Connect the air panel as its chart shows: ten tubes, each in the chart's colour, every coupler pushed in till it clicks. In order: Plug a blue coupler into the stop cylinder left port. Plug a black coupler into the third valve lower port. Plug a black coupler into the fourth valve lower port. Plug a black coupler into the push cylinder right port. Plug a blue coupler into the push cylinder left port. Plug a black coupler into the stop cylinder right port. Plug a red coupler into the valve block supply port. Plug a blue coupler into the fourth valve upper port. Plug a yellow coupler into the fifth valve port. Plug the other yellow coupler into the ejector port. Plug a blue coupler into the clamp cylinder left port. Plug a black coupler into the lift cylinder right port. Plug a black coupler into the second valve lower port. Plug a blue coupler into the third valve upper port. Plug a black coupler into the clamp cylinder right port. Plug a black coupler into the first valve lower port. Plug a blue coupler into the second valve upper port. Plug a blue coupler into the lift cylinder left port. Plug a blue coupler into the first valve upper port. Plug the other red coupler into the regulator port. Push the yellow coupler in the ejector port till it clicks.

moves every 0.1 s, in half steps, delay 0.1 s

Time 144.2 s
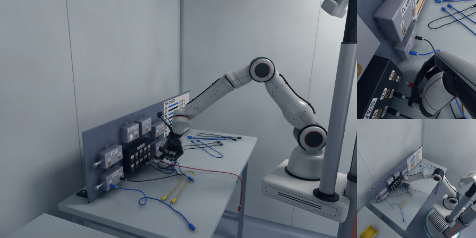C515 R472641581440579487537542583000t526552655i528578657m509564589r486561580l469559572e586520541

Rt503511494i500490494m500501499r499501499l500501499
Rt502507496i499493496
hold
R502498502i501494497
Rm500499501l501499501
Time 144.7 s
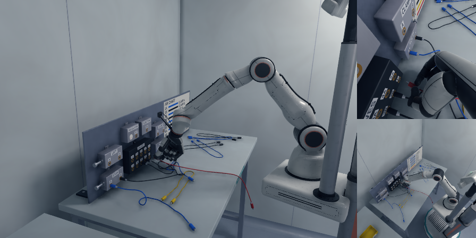C515 R472641581439579487537542583000t527551654i526578656m509565588r485562579l468560571e586520541

hold
R502498500
hold
hold
hold
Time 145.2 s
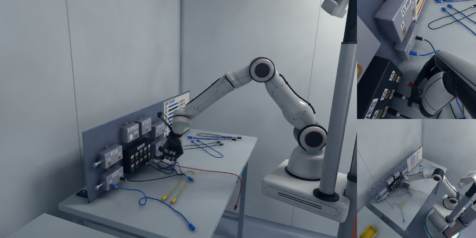C515 R472641581439579487537542583000t527551654i526578656m509564589r485562579l469559572e586521541

R497498504498498498500
R493498507497494495500
R488500510495492493500
R490500512495490491500t501509496i502493496r500499500
R490500510495490493500t500508497i501494497
